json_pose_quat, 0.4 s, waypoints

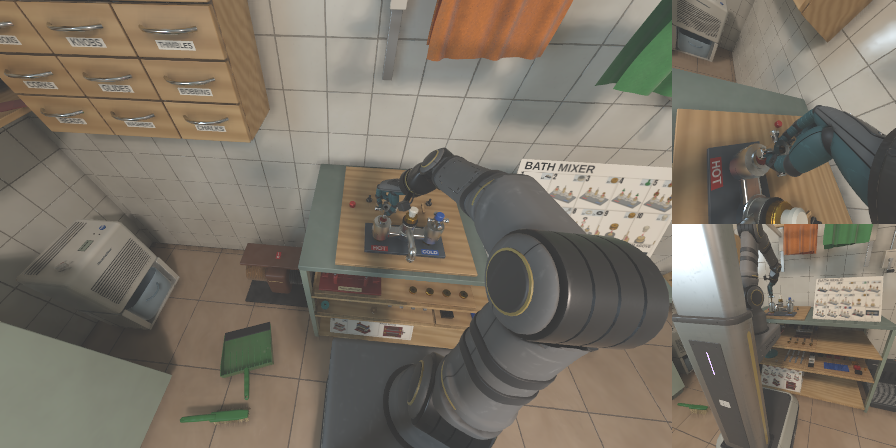R 483 75 916, -2 0 -100, 76 66 -2, 11, tips 13 22 104, 13 54 105, 5 38 53. Base. Camera 16 166 1405, 63 6 -77, 9 -100 0
{"arm": {"position": [0.483, 0.075, 0.916], "rotation": [0.009, -0.415, -0.910, 0.007], "gripper": 0.011, "thumb": [0.013, 0.022, 0.104], "index": [0.013, 0.054, 0.105], "middle": [0.005, 0.038, 0.053]}, "base": [0.000, 0.000, 0.000]}

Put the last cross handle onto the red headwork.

{"arm": {"position": [0.483, 0.075, 0.913], "rotation": [0.009, -0.383, -0.924, 0.007], "gripper": 0.000, "thumb": [0.014, 0.036, 0.100], "index": [0.015, 0.040, 0.100]}}
